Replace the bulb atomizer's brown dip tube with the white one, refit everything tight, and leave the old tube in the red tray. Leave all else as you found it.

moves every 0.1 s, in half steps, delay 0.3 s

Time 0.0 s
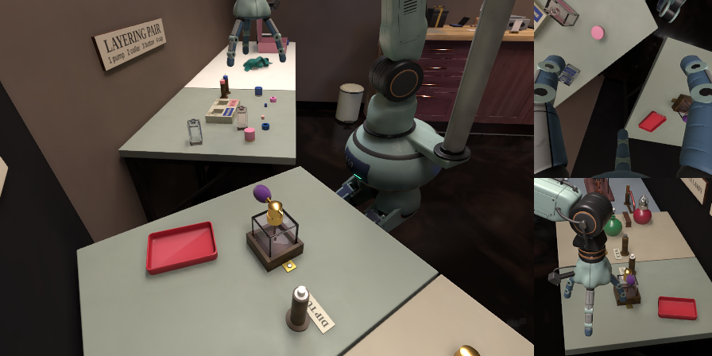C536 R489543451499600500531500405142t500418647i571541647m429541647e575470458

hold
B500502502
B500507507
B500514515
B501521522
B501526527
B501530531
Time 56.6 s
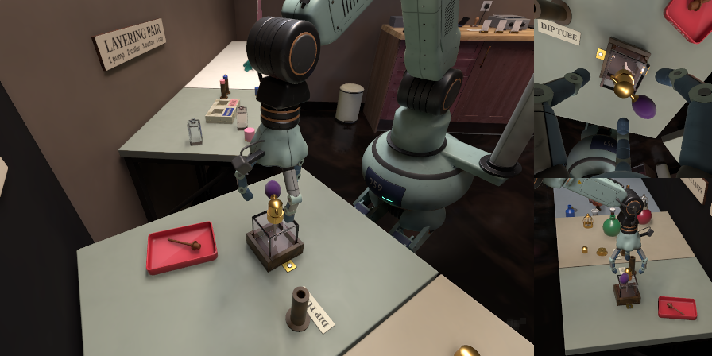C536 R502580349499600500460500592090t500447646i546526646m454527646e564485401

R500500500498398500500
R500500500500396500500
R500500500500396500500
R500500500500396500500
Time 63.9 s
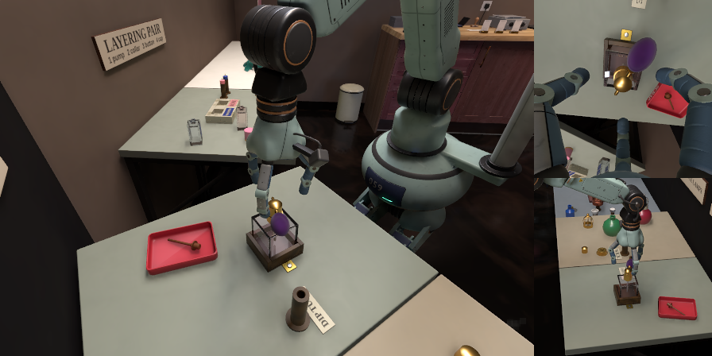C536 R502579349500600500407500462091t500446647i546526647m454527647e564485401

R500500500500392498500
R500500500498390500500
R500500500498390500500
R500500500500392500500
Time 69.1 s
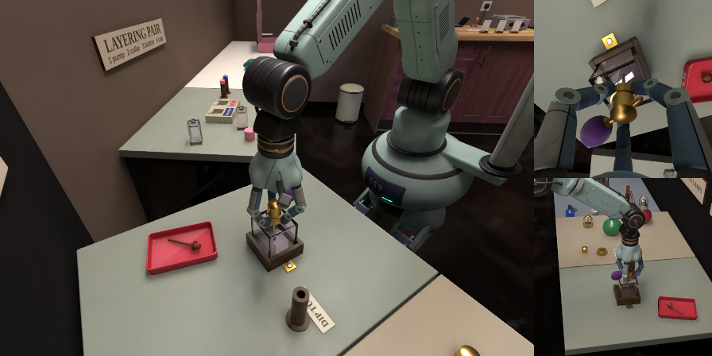C536 R502595349500600500412500548025t500481646i518510646m482511646e560489398

R500500500502536500500
R500500500
hold
hold
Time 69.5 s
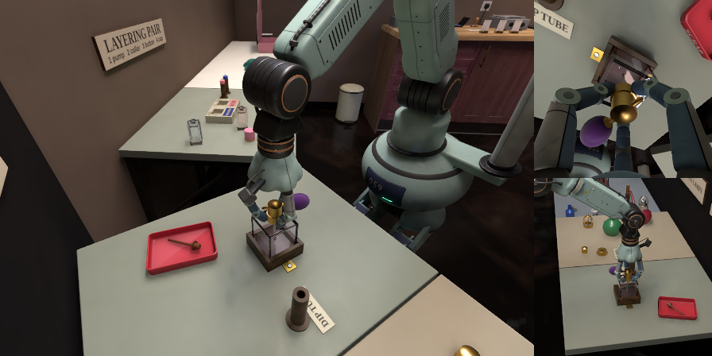C536 R502595349500600500453500588025t500481646i518510646m482511646e560489398

hold
R500498500t500513494i483492491m515490492
Rt500504498i494497498m505496498
Rt500499500i501500500m499500500
R500496500t500497500i503501500m498502500
R500494500t500496500i504502500m496503500
R500490500t500483499i514509499m485509499
R500474500t500473500i523514500m476513500
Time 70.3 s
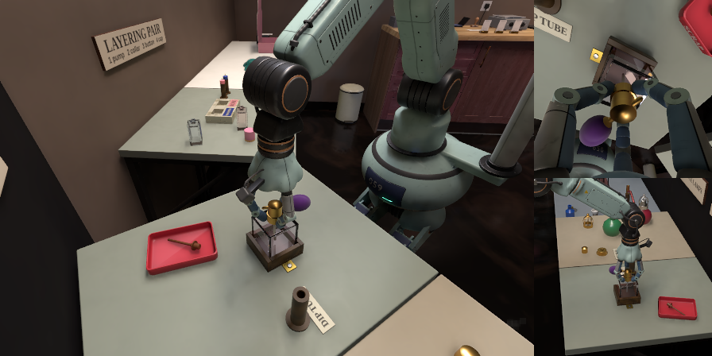C536 R502595349500600500453500588027t500479647i519510647m481511647e560489398

R500456500t500473500i523514500m478513500
R500444500
R502442500500496500500t500493500
R500460500500474500500m497501500
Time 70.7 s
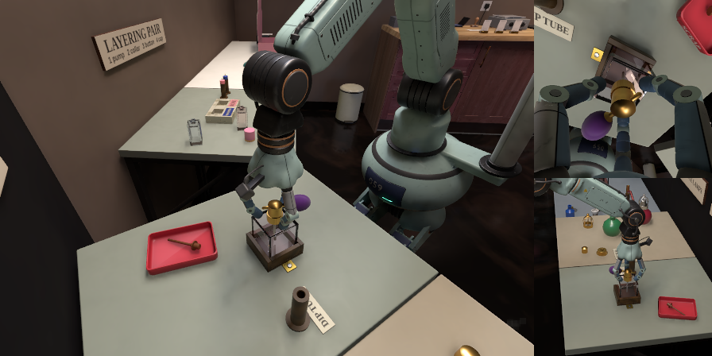C536 R502590349500600500453500588068t500457647i536520647m463521647e562488399

R500482500500448500500
R498496500500420500500
R500500500500398500500
R500500500500390498500
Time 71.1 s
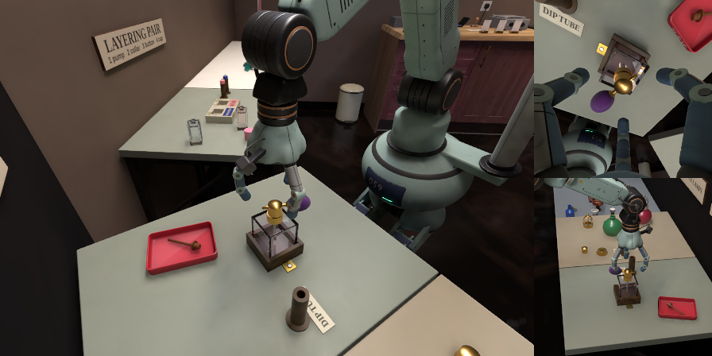C536 R502580349500600500442500581091t500446647i546527647m454527647e564485401

R500500500500388498500
R500500500498388500500
R500500500498388500500
R500500500500388500500
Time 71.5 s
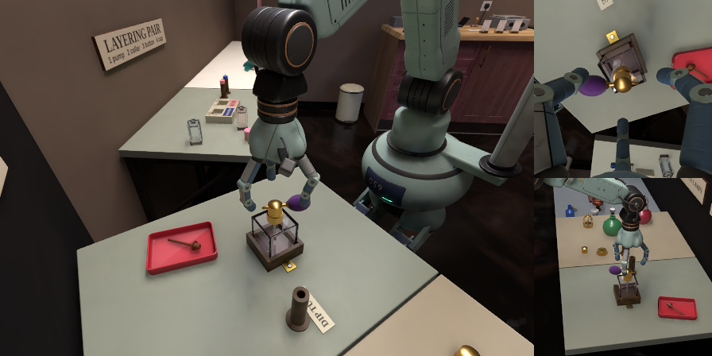C536 R502580349500600500404500529092t500446647i547527647m453527647e564485401

R500500500500386500500
R500500500500386500500
R500500500500388500500
R500500500500388500500
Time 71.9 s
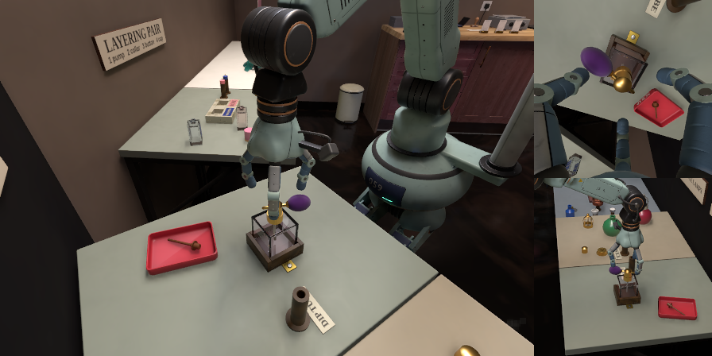C536 R502580349500600500415500448092t500446647i547527647m453527647e564485401

R500500500500388500500
R500500500500388500500
R500500500500388500500
R500500500500388500500
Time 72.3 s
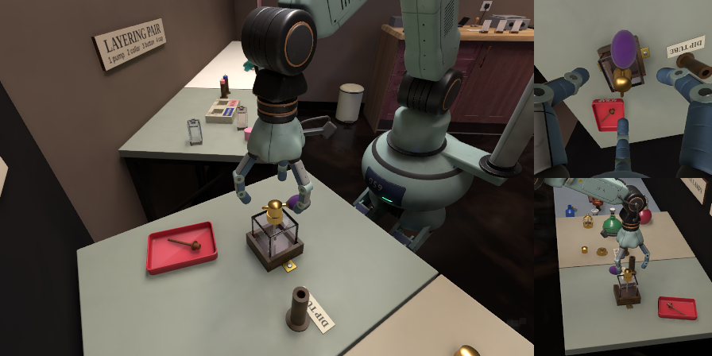C536 R502580349500600500484500401092t500446647i547527647m453527647e564485401

R500500500500388500500
R500500500500386500500
R500500500500390500500
R500500500500408500500
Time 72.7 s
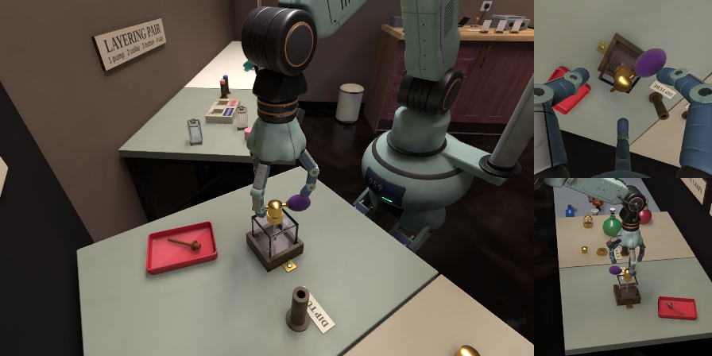C536 R502580349500600500563500422092t500446647i547527647m453527647e564485401

R500500500500432500500
R500500500500462500500
hold
hold
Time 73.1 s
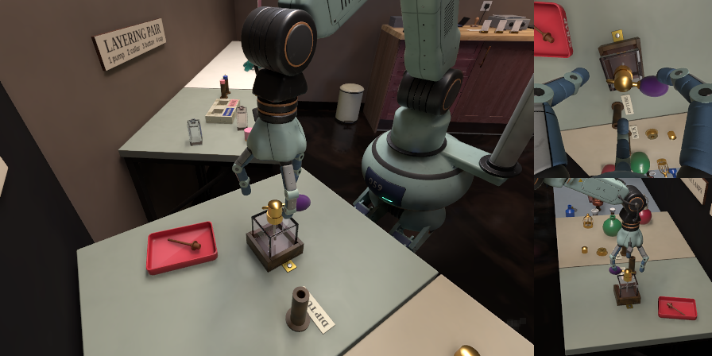C536 R502580349500600500600500496092t500446647i547527647m453527647e564485401

R500522500500494500500t500506500i495497500m505497500
R500546502500490500500t500512500i490494500m510494500
R500558502500494498500t500512500i490494500m510494500
R500558500t500512500i490494500m510494500
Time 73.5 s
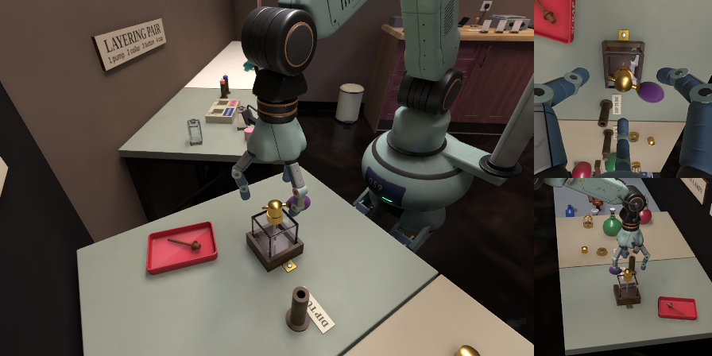C536 R502580349500600500600500506092t500446647i547527647m453527647e564485401

R500540500t500512500i490494500m511494500
R502522500t500512500i489494500m511494500
R502510500t500513500i489494500m511494500
Rt500513500i489494500m511494500
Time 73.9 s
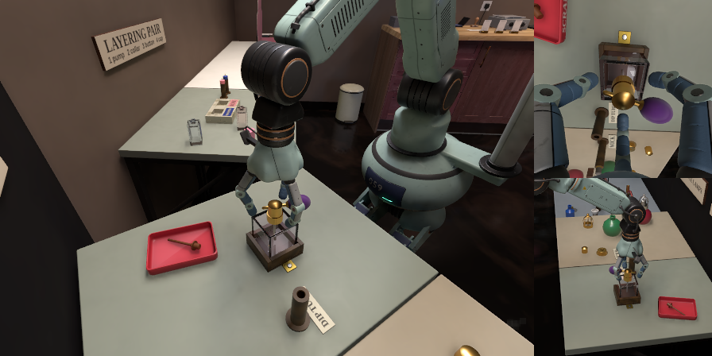C536 R502591349501600500599499511067t500459647i537521647m463521647e561488399

Rt500508500i489494500m511494500
Rt500506500i495497500m505497500
Rt500500499i495497500m505497500
R500500500500504500500t500510495i489494494m511493494
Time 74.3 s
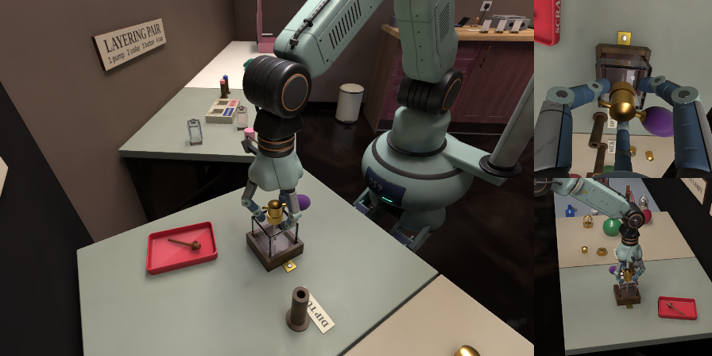C536 R502594350500600500599500511037t500475647i524514647m476514647e560489398

R500500500500522500500t500517492i481489489m520489489
R498500500500546500500i483490490m518490489
R500498500500570502500i482490490m518489490
R500498500500590502500t500516493i481490489m517488489
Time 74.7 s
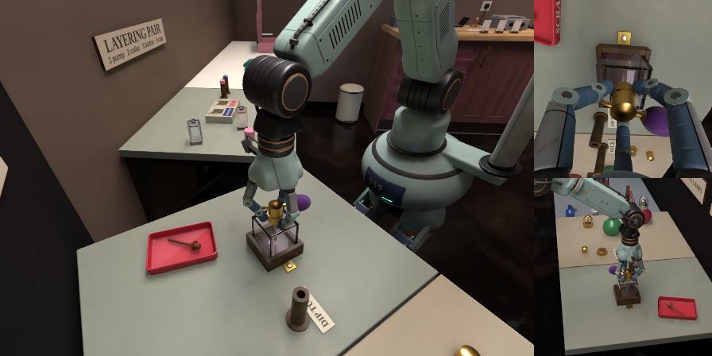C536 R502594349500600500600500510027t500478647i519511647m481511647e560489398

R500498500500598500500t500517492i479490488m518487488
R500498500500600498500t500519491i477488486m521485486
R500498500502598500500t500521489i475487484m523484484
R500498500502600500500t500522489i473486483m525483483
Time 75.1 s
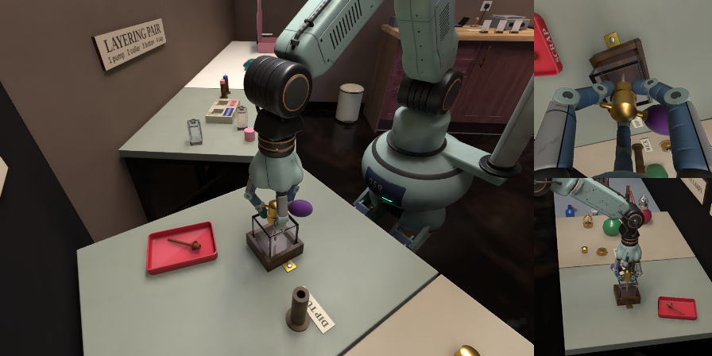C536 R502594349500600500592500461025t500480646i519510646m483511646e560489398

R500498500500600500500
R500498502500598500500
R500498500500600500500
R500498500500600500500
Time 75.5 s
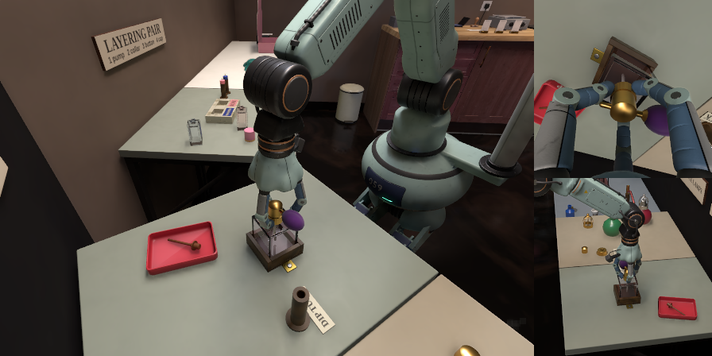C536 R502595349500600500533500405025t500480646i518510646m483511646e560489398

R500498500500600500500
R500498500500600500500t500521489i474486483m524483483
R500498500502598500500
R500498500502600500500
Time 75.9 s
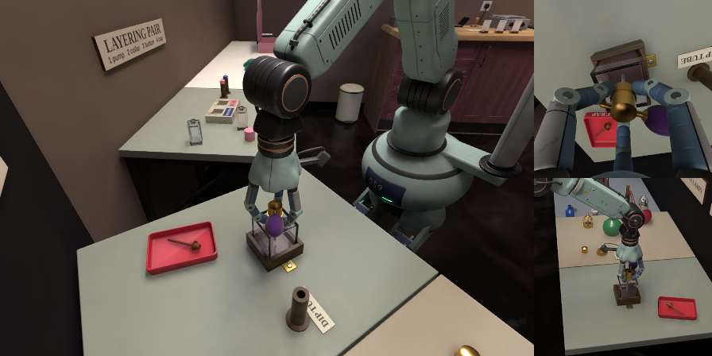C536 R502595349500600500468500405025t500480646i518510646m483511646e560489398

R500498500500600500500
R500498502500600500500
R500498502500598500500
R500498500502596500500
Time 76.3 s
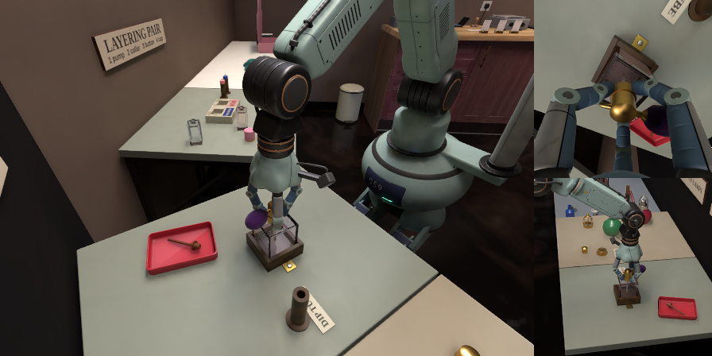C536 R502595349500600500408500462025t500480646i518510646m483511646e560489398

R500498500502586500500t500522489i473486483m524482483
R502498500500570502500
R502498502500554502500t500519490i476488485m521483485
R500498502500544500500t500515493i481491489m517486489
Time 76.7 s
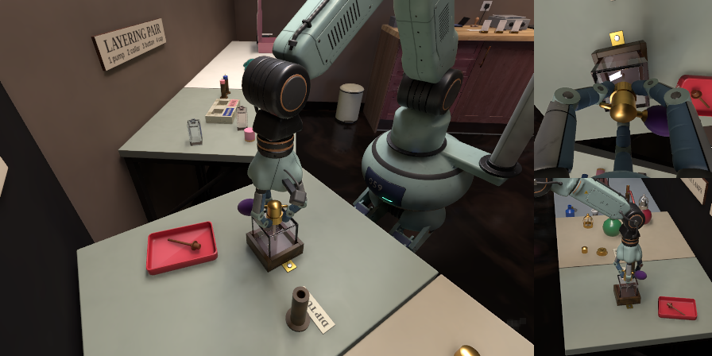C536 R502595349501600500405501533025t500480646i518510646m483511646e560489398

R500498500502540500500
R500498500502538500500t500516493
R500498500500536500500i480490489
R500498502500538500500t500518492i478489488m519485488
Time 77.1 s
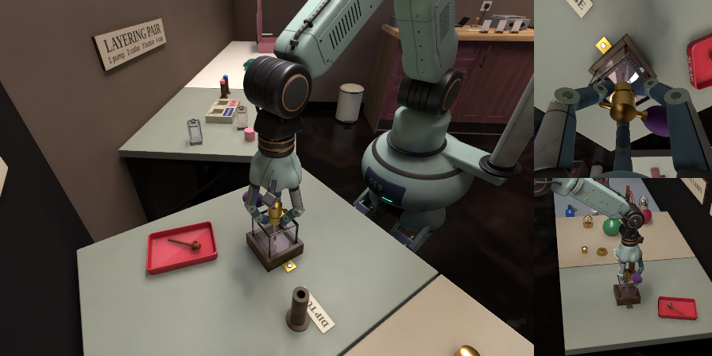C536 R502595349500600500426500567025t500480646i518510646m482510646e560489398

R500498502500538500500t500520490i476488485m522484485
R500498500502538500500t500522488i473487483m524482483
R500498500502538500500t500523488i472487482m524481482
R500498500500538500500i471488482
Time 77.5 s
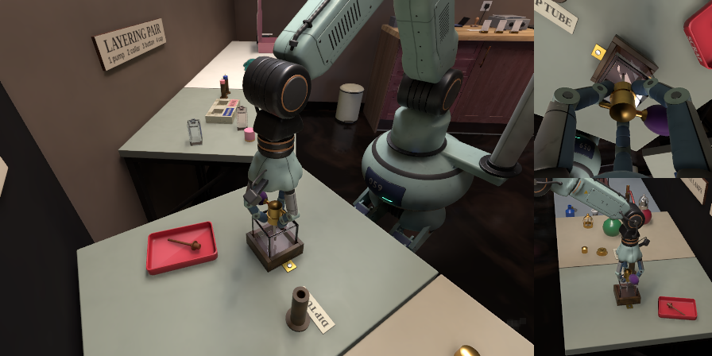C536 R502595349500600500445500583025t500479646i518510646m482510646e560489398

R500498502500540500500
R500498502502540500500i470490482m521479483
R500498500502538500500
R500498500500536500500i468493483m518477484
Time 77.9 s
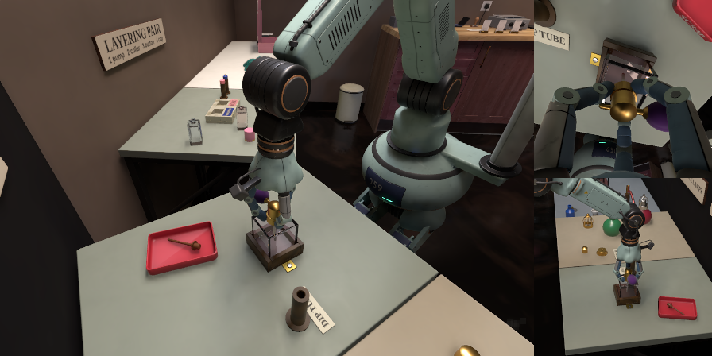C536 R502595349501600499474501596024t500480646i520508646m485512646e560489398

R500498502500524500500
Rt501521489i467496483m516474484
hold
Rt501521489i467497483m515473484
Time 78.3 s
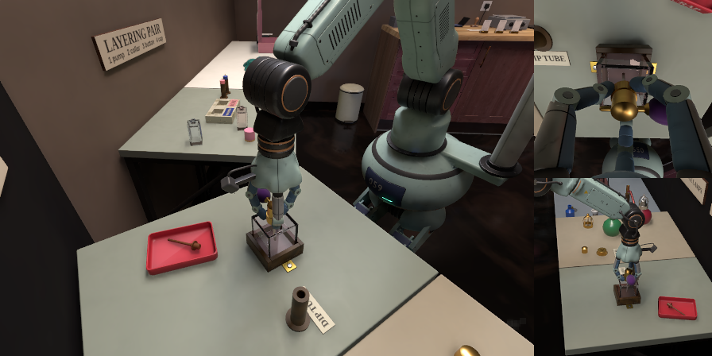C536 R502595349501600499499501600025t500480646i521505646m487514646e560489398

R500498502502500500500t501516492i475494487m515481488
R500498502502492500500t500506498i491499497m505493497
R500498500500484500500t500499500i501500500m499501500
R500498500500480500500t500497500i503502500m497502500
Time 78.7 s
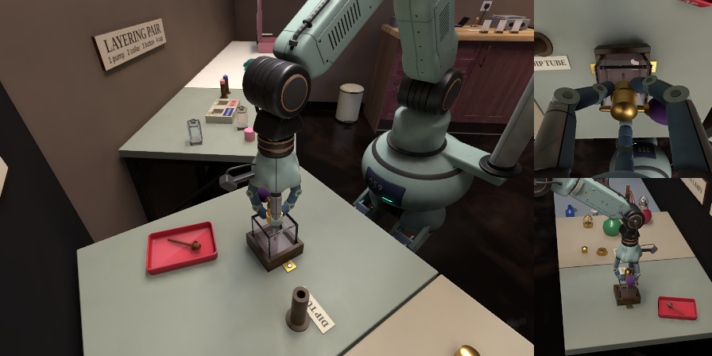C536 R502595349500600500500500600025t500480646i521506646m486513646e560489398

R500496502500480500500t500495500i504502500m496502500
R500494500500484500500t500483500i513511500m483507500
R500490500500488500500t500473500i521517500m474511500
R500474500t500474500i521517500m474511500
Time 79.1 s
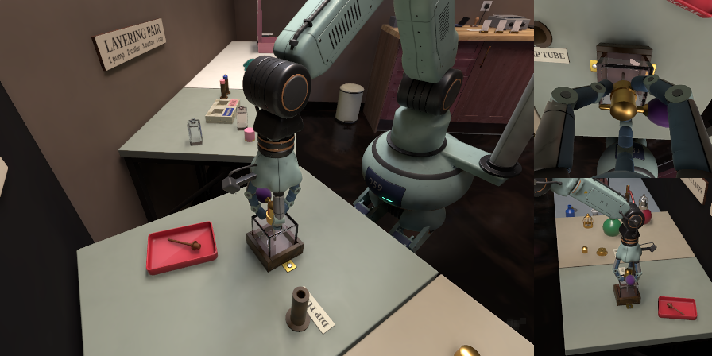C536 R502594350500600500486500599032t500476646i524507646m483515646e560489398

R500456500t500485500i514511500m483507500
R500444500i506505500
R500440500
R500440500
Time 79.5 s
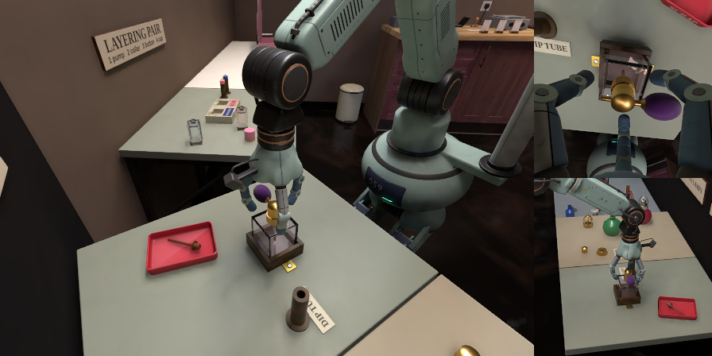C536 R502588349500600500481500598087t500448647i545525647m457526647e562487399

R500444500
R500454500
R500470500
R500484500
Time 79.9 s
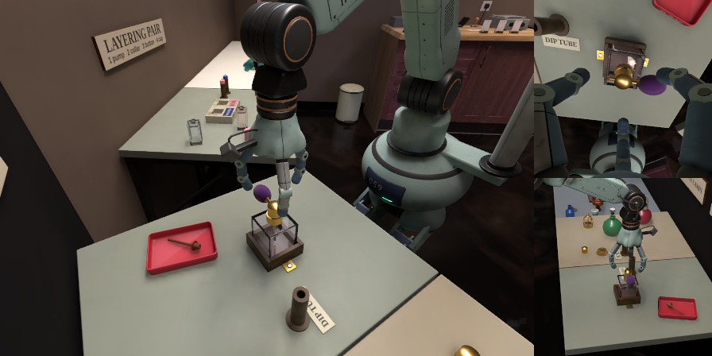C536 R502577350500600500481500598091t500447647i546526647m454527647e564485401

hold
hold
hold
hold
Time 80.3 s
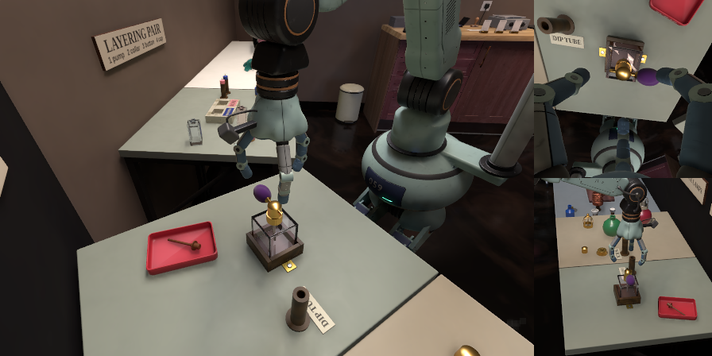C536 R502571350500600500481500598091t500447647i546526647m454527647e566483403

hold
hold
hold
hold
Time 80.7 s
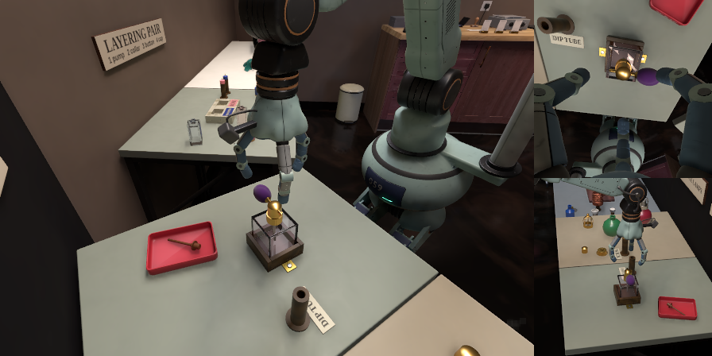C536 R502571350500600500481500598091t500447647i546526647m454527647e566483403

hold
hold
hold
hold
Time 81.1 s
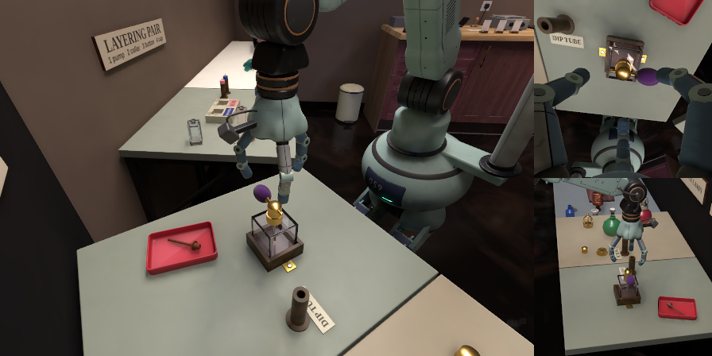C536 R502571350500600500481500598091t500447647i546526647m454527647e566483403

done
